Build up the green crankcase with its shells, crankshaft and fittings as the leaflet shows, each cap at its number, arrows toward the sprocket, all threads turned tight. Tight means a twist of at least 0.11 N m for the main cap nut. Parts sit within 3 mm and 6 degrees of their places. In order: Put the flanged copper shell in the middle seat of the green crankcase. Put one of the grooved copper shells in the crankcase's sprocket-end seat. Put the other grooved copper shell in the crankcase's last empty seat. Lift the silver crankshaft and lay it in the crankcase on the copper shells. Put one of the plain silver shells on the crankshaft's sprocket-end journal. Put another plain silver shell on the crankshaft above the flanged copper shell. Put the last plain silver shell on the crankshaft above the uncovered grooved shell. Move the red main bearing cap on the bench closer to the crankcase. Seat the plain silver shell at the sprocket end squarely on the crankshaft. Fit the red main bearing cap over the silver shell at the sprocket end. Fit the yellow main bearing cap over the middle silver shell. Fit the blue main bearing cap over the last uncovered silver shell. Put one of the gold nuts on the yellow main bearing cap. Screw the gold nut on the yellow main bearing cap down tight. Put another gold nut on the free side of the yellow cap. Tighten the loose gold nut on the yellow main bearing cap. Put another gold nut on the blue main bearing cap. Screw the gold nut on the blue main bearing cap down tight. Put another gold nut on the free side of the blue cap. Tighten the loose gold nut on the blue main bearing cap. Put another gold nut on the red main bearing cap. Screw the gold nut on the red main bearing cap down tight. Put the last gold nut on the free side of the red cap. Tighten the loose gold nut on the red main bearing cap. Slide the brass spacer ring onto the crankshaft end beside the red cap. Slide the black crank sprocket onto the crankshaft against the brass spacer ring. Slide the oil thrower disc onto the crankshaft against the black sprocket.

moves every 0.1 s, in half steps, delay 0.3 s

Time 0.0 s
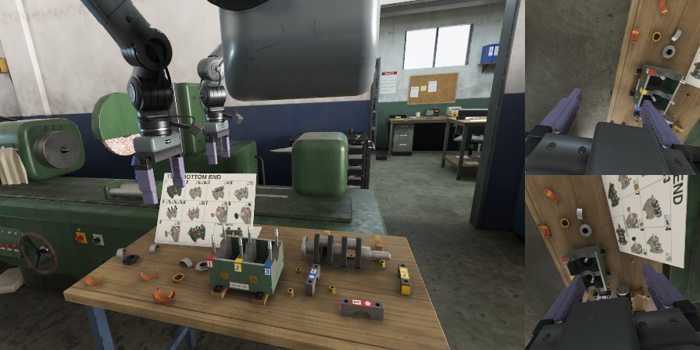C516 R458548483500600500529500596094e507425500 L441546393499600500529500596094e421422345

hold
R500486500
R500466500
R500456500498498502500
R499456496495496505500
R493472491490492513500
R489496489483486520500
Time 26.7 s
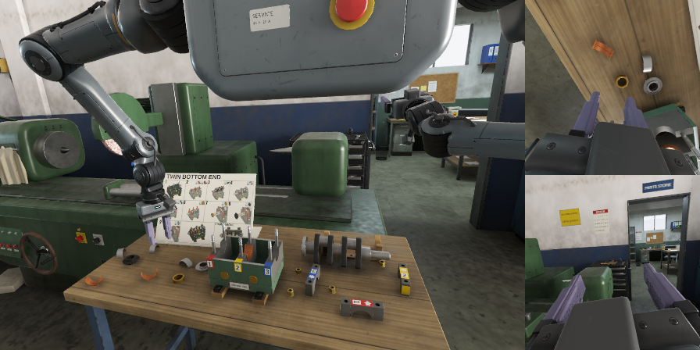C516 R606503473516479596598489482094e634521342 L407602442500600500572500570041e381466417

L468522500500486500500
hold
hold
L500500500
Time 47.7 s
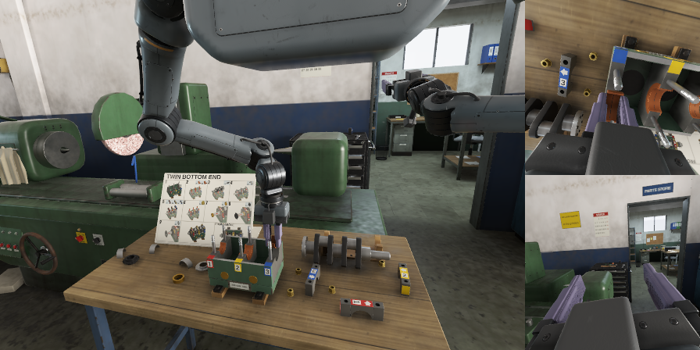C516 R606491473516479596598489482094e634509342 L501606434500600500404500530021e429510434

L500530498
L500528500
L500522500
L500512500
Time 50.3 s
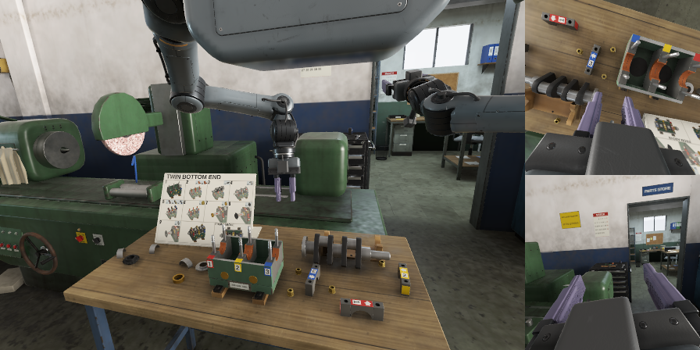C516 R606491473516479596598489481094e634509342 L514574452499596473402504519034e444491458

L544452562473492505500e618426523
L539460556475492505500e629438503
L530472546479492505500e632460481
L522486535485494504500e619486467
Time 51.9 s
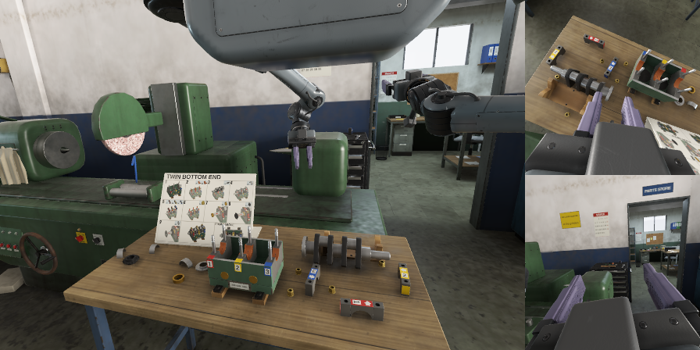C516 R606491473516479596598489481094e634509342 L531556478497579439400500505034e498465463

B500500443
B500500443
B500500450
B500500463
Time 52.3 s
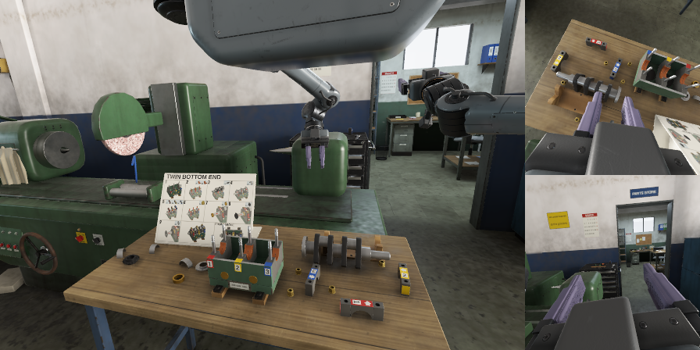C516 R618491462526479594595489471094e632509332 L544556475491579440401500516034e507465464

B500500481
hold
hold
hold
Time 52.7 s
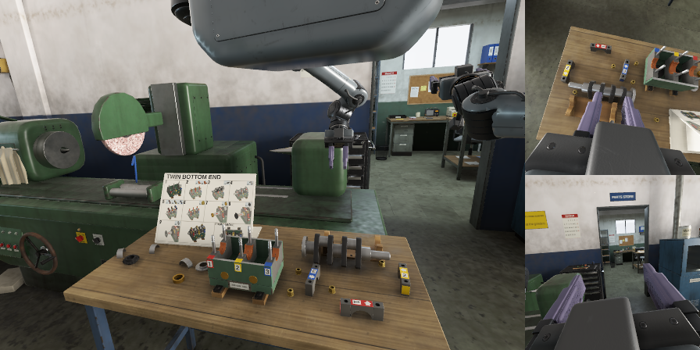C516 R631491447539479590590489458094e627509314 L559556470482579442404500529034e523465464

hold
hold
R500504500 L500504500
R500512500e500512500 L500512500e500512500
R500522500e500524500 L500522500e500522502
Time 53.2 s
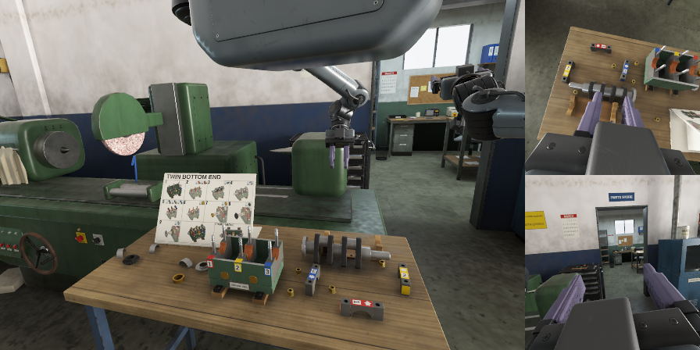C516 R631491447539479590590489458094e626509314 L559556470482579442404500529034e524465464

R500530500e502534500 L500530500e500532502
R500538500e500540500 L500538500e500540500
R500548500e498542500 L500548500e503546496
R500554500e496542499 L500552500e505548495
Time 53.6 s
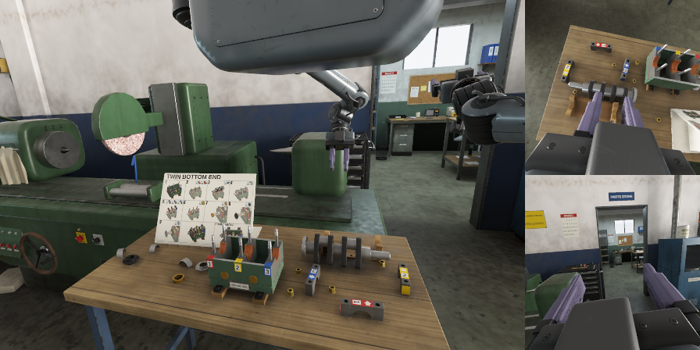C516 R631493447539479590590489458094e626512313 L559559470482579442404500529034e524468464

R500546500e498542500 L500546500e503544496
R498540500e500540500 L500542500e500542500
R500538500e500540500 L500540502e500540500
R500538500e500540500 L500538500e500538502
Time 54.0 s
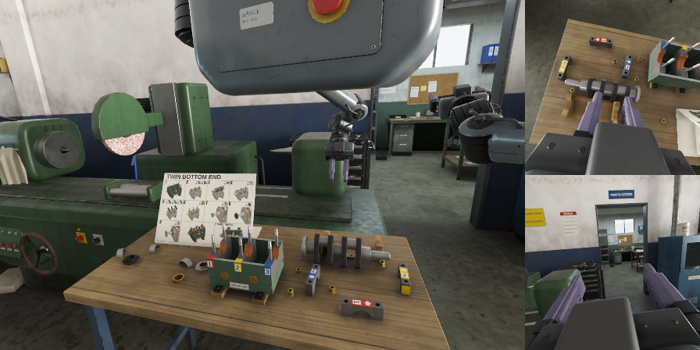C516 R631504447539479590590489458094e626521313 L559569470482579442404500529034e524477463

R500540500e500540500 L500540500e500538502
R500538500e502540500 L500538500e500538500
R500540500e500540500 L500540500e500540500
R500542500e500540500 L500542500e500542498
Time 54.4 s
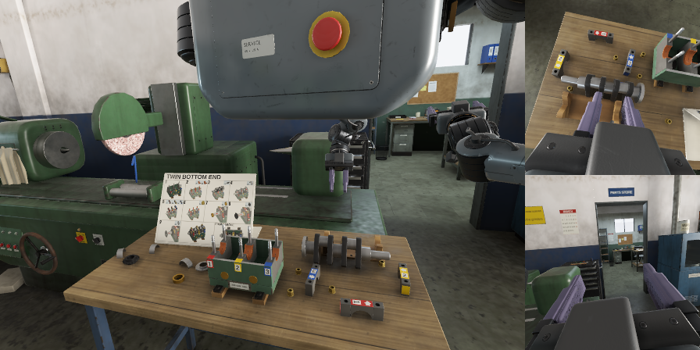C516 R631513447539479590590489458094e626530313 L559578470482579442404500529034e524487463

R500540500e500540500 L500540500e500540500
R500538500e500540500 L500538500e500538500
R500538500e500538500 L500538500e500538500
R500536500e500538500 L500536500e500538500
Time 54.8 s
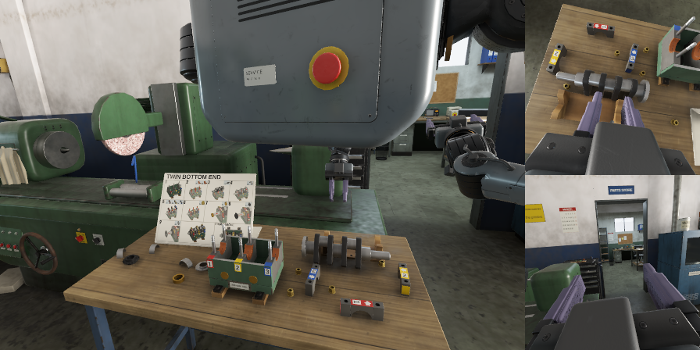C516 R631522447539479590590489458094e626539313 L559588470482579442404500529034e524496463

R500538500e500540500 L500540500e500540500
R500540500e500540500 L500542500e500540500
R500540500e500540500 L500540500e500538500
R500538500e500538500 L500536500e500538500
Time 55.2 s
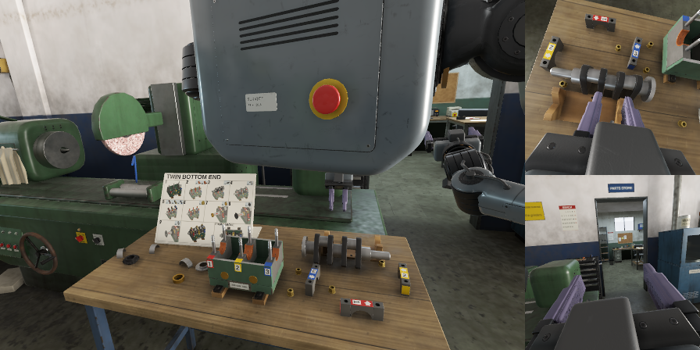C516 R631530447539479590590489458094e626547313 L559596470482579442404500529034e524504463

R500536500e502538500 L500536500e500538500
R500534500e502538500 L500534500e497536504
R500528500e504538501 L500526500e495530507
R500516500e504524501 L500516500e497520504
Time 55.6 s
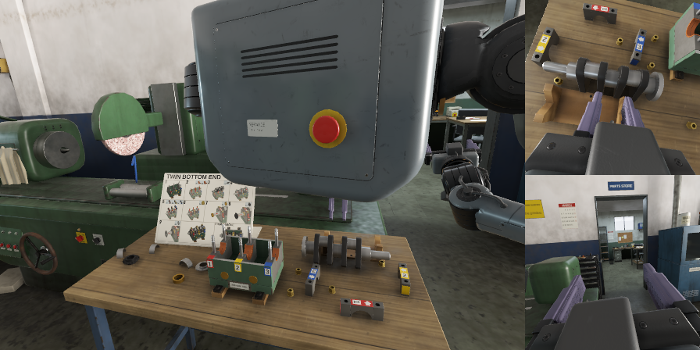C516 R631540447539479590590489458094e626558313 L559606470482579442404500529034e524515463

R500506500e502508500 Le500508500
L502502500
hold
hold
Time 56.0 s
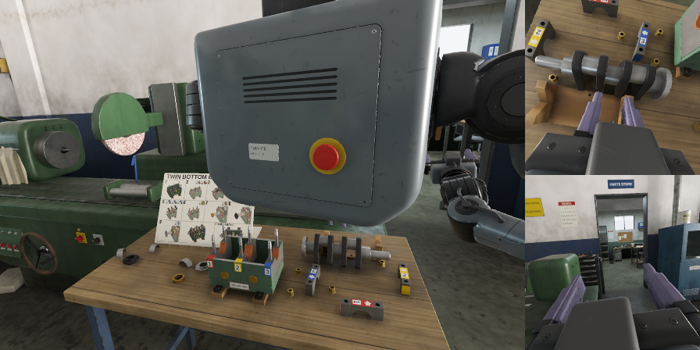C516 R631545447539479590590489458094e626564313 L559611470482579442404500529034e523520464

hold
R484514500494500503486 L502500502500500500540
R464530497487500506500 L502502500500500498540e493494509
R440548496479498509500 L497510494500500498540e484498516
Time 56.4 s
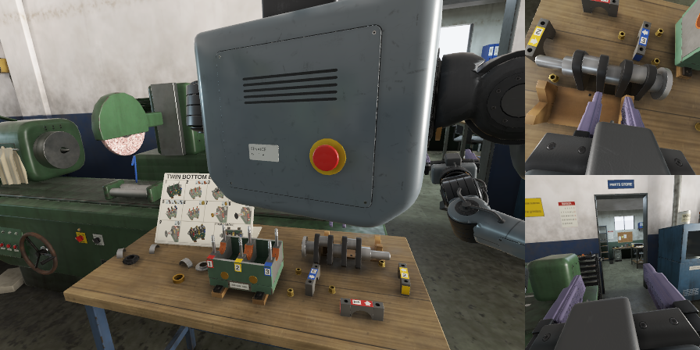C516 R631545447539479590590489458094e626563313 L559611470482579442404500529034e524520464

R424562496474498513500 L493516489500500500540e484502512
R418568493472498514500 L497512492500500500538
R416568493470498514500 L500504498
R418568493470498514500
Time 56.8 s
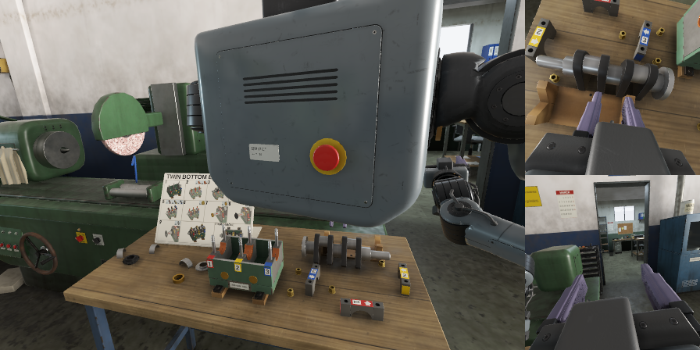C516 R621553447539492592591489460080e620568314 L559612470483579442404501529049e521520466

R416568493470500514500
R414568491468500514500
R416568491470498514500
R416568491470498514500
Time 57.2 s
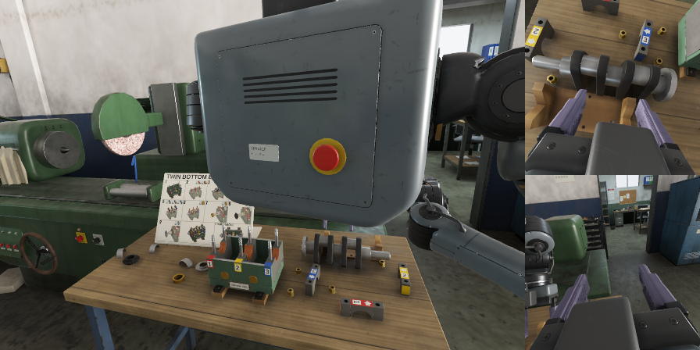C516 R605566445538514592593490463080e609575315 L559613469483579442404501529080e521520466

R416566491470498514500e414522527
R416568491470498516500e416516529
R418568491470498516500e414512529 L500500500
R416568491470498514500e416506529
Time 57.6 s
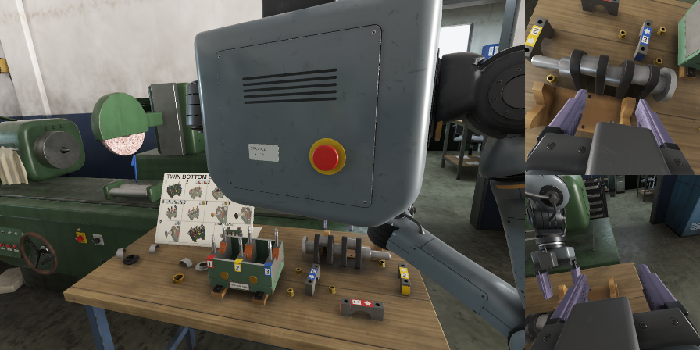C516 R586581443534539586594492466080e589582319 L559613469483579442404501529080e521520466

R416570493470500514500e414498529
R420570496472500514500e399490519
R428568497474498513500e411488517
R448556499479498509500
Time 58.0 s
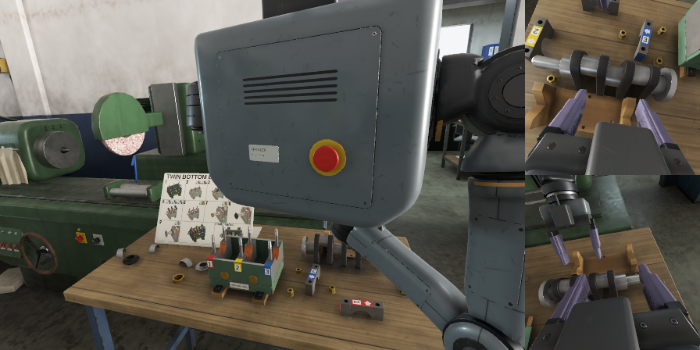C516 R565598441526563573595496469080e566584326 L559613469483579442404501529080e521520466

R471540504487500506500
R489522505494500503500
hold
hold
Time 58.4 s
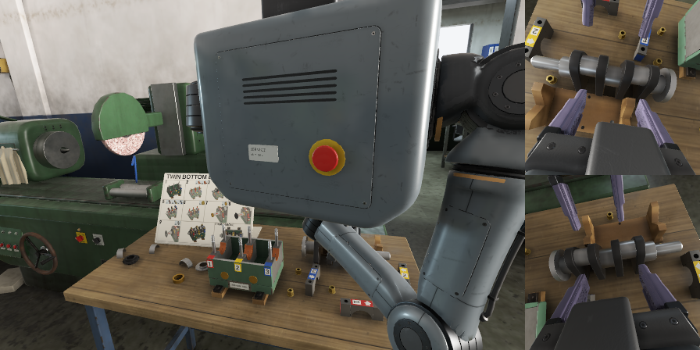C516 R551612441520577561596499471080e553583330 L559613469483579442404501529080e521520466

hold
R499508504502500500500 L499506492502502502500
R497516508 L498512486
R501518508502502500500 L496516481502500500500e482500516
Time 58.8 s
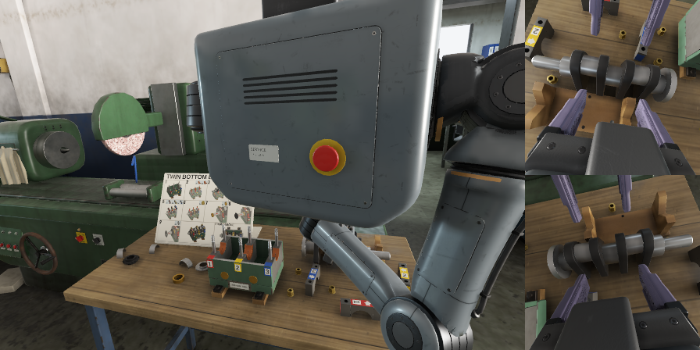C516 R551614441519578559596499471080e553583331 L559613469483579442404501529080e521520466

R502518514 L496518483e480498518
R504520517 L496520487e487502510
R506518515 L496520485e491508507
R506518513 L496520485e491508505
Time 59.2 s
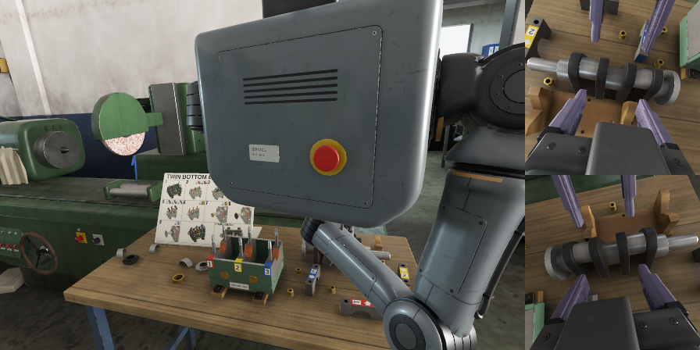C516 R551616443520577560595499470080e553583330 L559616466482580443405500530080e519520467

R504516513 L496520485e493506505
R504518515 L496518487
R504518515 L496520485
R503516510 L494526481
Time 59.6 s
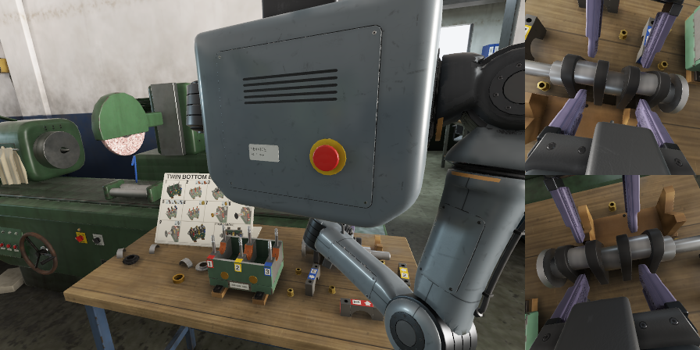C516 R552621446520577560595500470080e555583332 L558620463482580443405500530080e517521469

R501514504 L493532477
R500510498
L494528483
L500506500499500496500
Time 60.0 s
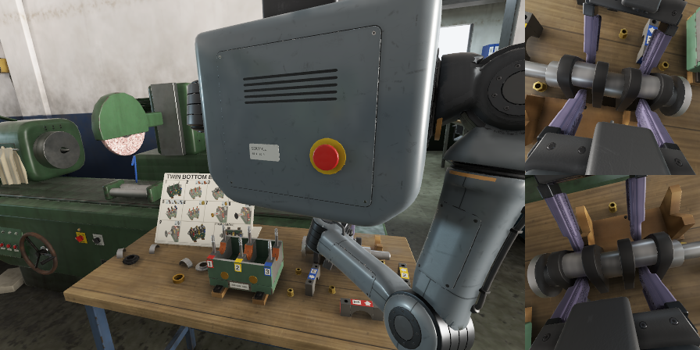C516 R553625450520577560595500469080e555583334 L557621462480580444405498530080e517522469

hold
L503496506
hold
R499496504500500500460 L503496506500502498460
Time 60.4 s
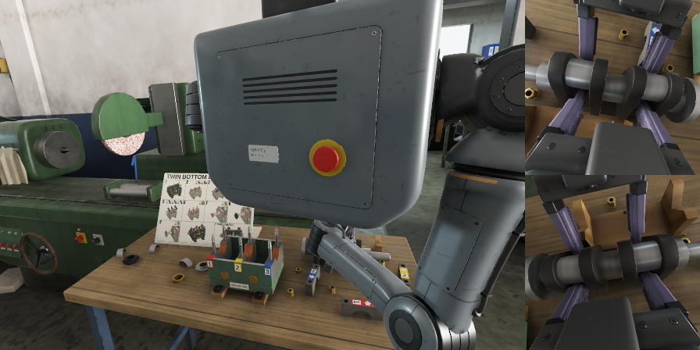C516 R553626449520578560595500469080e555584333 L556626458481580443405499530080e515524469

R501496504502500500460 L503496506500502500460
R501496504502498500460 L503498506502500500460
R502496502500500500460 L503498506
R499498504500500500460 L503498504500502498460
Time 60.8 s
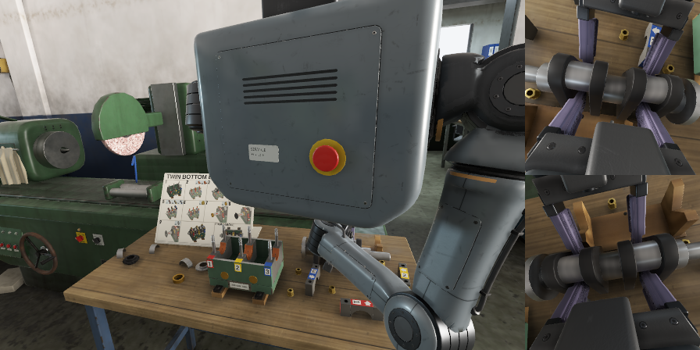C516 R553626449519578560595500469080e555583334 L556625458482580443405500530080e515524469

R499498504502500500490 L501498506500502500460
R501498504502500500490 L501498506500502500490
R501498504500500500490 L501498506500502500490
Re510502503 L501498506500502500490
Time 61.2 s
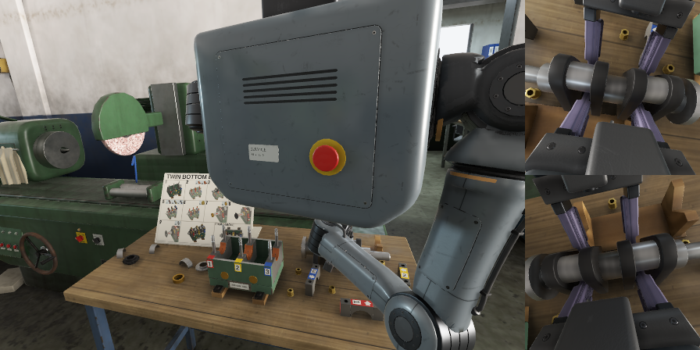C516 R553626449519578560595500470067e555583333 L556625458482580443405500530062e515524469

R499496504e543508512
Re576512524
Re589510532
Re590504536
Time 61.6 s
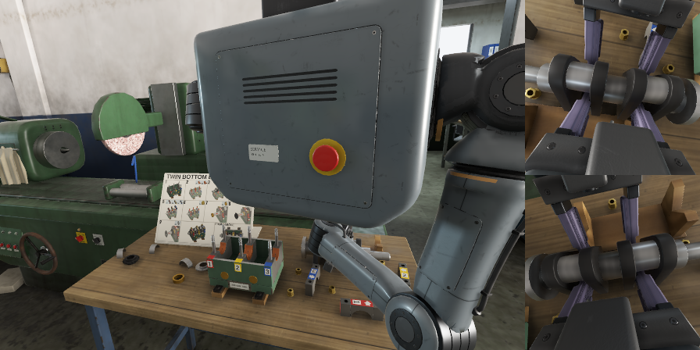C516 R553626449519578560595500470067e556584334 L556625458482580443405500530062e515524469

Re588498540
Re583492543
Re581486545
Re575482544
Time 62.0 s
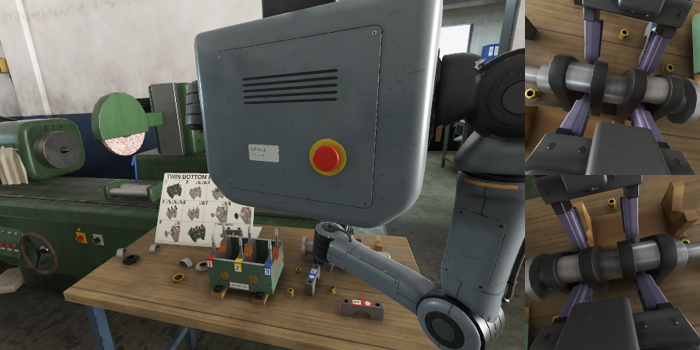C516 R553626449519578560595500469067e574585340 L556625458482580443405500530062e515524469

Re569478543
Re565476541
Re559474540
R501494504e548474533 L501494506
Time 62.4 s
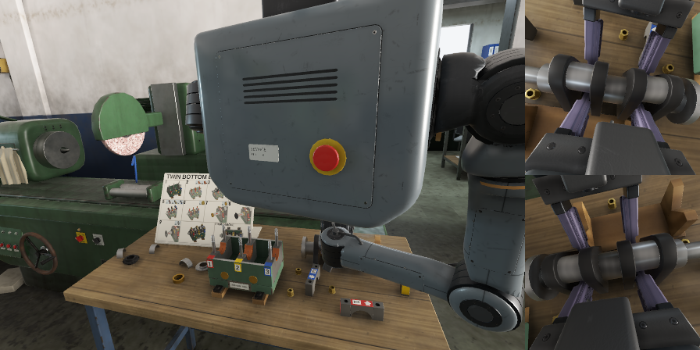C516 R553626449520578560595500469066e591583350 L556625458482580443405500531062e515524469

R501484504e531482522 L501484506
R501472504500498500500e520486519 L501472506500500500500
R501454506498498502500e521482523 L501456506496500501500
R503436510496500503500e519480527 L505442511490502503500
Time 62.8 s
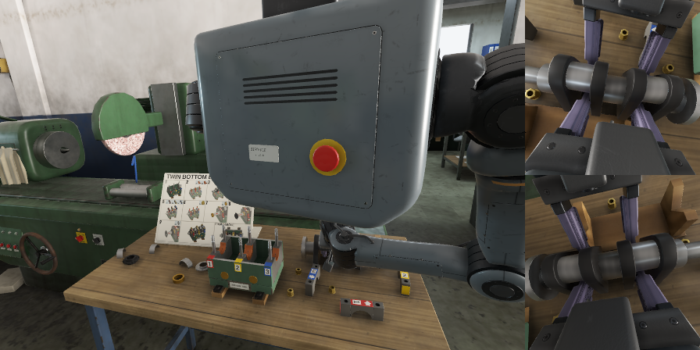C516 R553626449519578560595500469066e603577359 L556625458482580443405500530062e515524469

R506424513491500505500 L508418517485502504500e523454497
R503406508491500505500 L506418515485502504500e523450497
R499418506493500505500 L503442510487502504500e521456495
R500488500500500500490 L503490508502500500500e498502500
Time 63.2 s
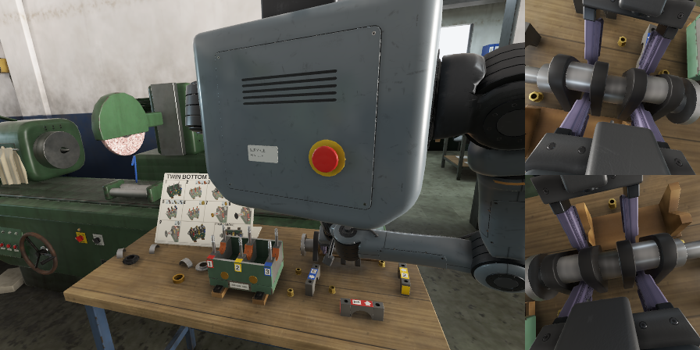C516 R552620448519581556595499470066e606575362 L556621458481578440404500530062e514521471

R501488496500500498490 Le494514499
R501484504502500498490
R502476512504500499500
hold
